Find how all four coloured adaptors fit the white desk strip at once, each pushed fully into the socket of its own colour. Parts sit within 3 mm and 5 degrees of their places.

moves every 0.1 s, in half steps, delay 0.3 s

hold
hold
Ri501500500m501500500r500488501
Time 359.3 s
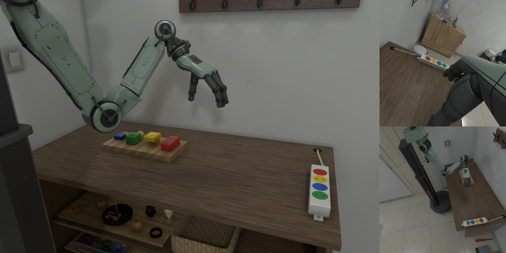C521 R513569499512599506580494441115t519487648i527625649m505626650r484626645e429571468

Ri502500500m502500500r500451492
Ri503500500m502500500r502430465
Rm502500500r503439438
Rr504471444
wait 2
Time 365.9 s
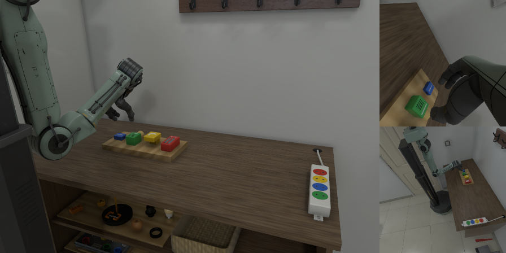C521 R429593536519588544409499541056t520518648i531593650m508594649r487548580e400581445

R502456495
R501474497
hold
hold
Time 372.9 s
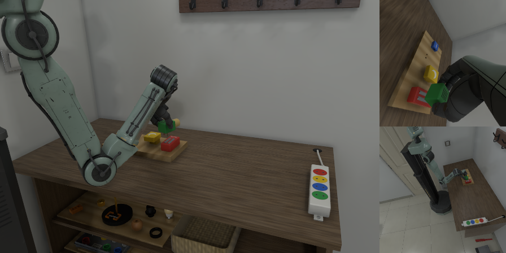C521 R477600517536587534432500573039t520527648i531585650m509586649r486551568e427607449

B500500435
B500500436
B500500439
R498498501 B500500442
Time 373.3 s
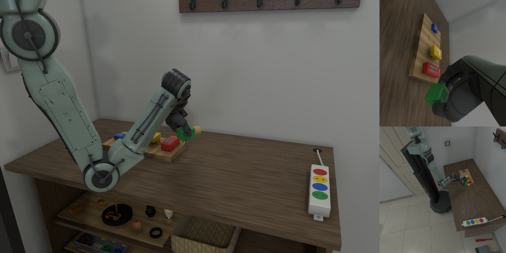C521 R495600497542587526448500586039t520527648i531585650m509586649r486551568e431607441

B500500446
B500500450
B500500456
B500500461
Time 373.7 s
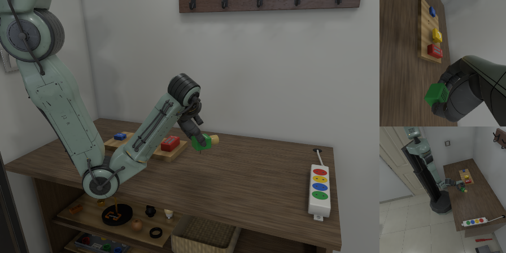C521 R507600476546587518465500594039t521527648i531585650m509586649r486551568e434607433

B500500467
B500500474
B500500481
R499500503 B500500488
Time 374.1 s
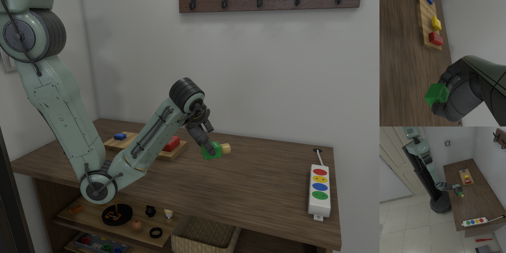C521 R512600461548587512476500597039t521527648i531585650m509586649r486551568e435607427

hold
hold
hold
R519494495500502500500 B500500500
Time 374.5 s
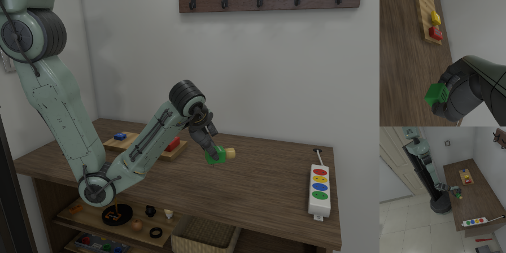C521 R514600457548587510480500598039t521527648i531585650m509586649r486551568e435607426

R539488490500508500500
R551492488500520500500
R553500487500530500500
R547502489499536498500
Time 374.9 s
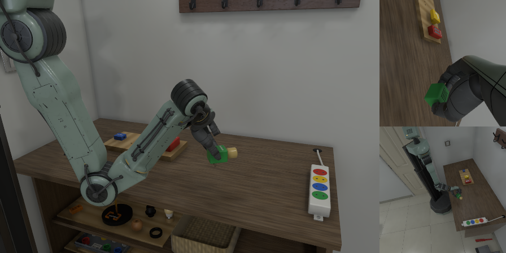C521 R518598456549587508483500599039t521527648i531585650m509586649r486551568e439606425

R541502491499538498500
R538502492499538498500
R538502492501538497500
R538502492501538497500
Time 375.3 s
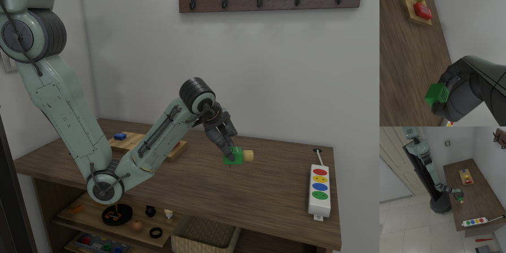C521 R529599453549587496509500600039t521527648i531585650m509586649r486551568e441606426

R538504492500538500500
R538504494499538498500
R540504494499538498500
R540502492499538498500
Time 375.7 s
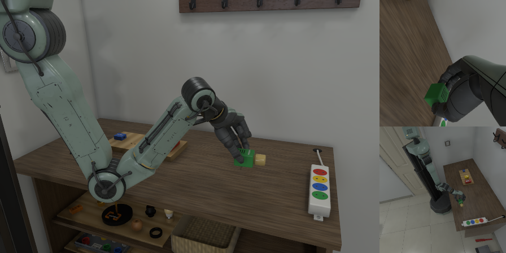C521 R538600450545587482537500593039t521527648i531585650m509586649r486551568e442605428

R540502492499538498500
R540504492499538498500
R540504492499538498500
R540504494499538498500
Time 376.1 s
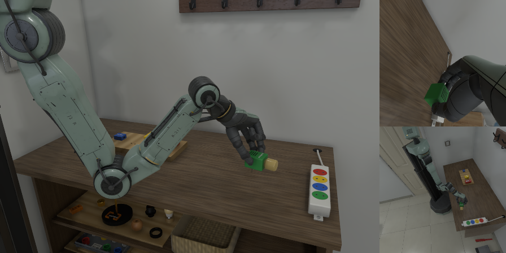C521 R546600448538587469562500578039t521527648i531585650m509586649r486551568e444604431

R540504494499538498500
R541504491499536498500
R541504491499536498500
R541504491499538498500
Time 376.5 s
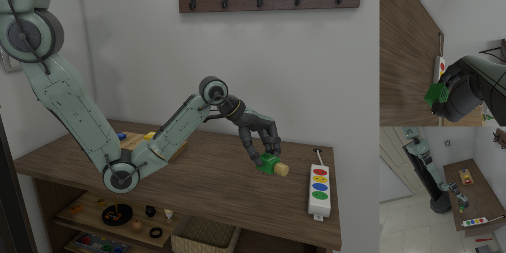C521 R555601446528587459582500557039t521527648i531585650m509586649r486551568e450602435

R540504492499538498500
R540504492499538498500
R541504491500538500500
R541504491500536500500
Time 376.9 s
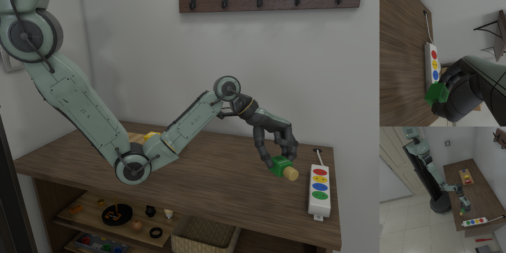C521 R564603443516587453595500531039t521527648i531585650m509586649r486551568e458598439

R541504489499536498500
R541504489499538498500
R541504489499538498500
R543506489499536498500
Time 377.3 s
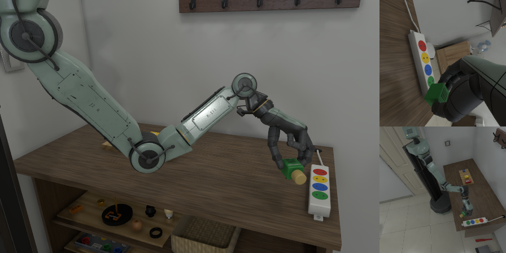C521 R572604441501587450600500503039t521527648i531585650m509586649r486551568e468591444

R545506488499536498500
R546508487499530498500
R548508486502524499500
R545512488502518499500
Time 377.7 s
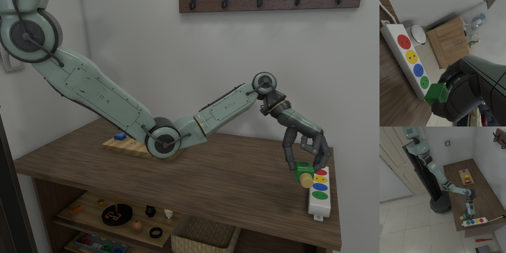C521 R583605438486587452596499471039t521527648i531585650m509585649r486551568e480580448

R534518489499510498500
R523518494
R509508497
hold
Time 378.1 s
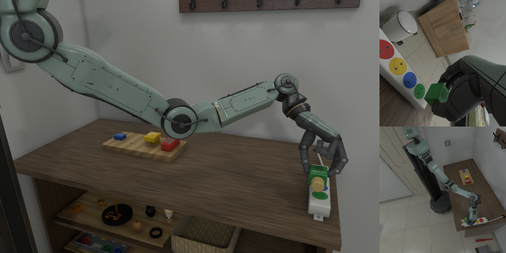C521 R591608436480587454592499460039t521527648i531585650m509585649r486551568e490567449

hold
hold
R501514502503496501500
R503524501503494503500
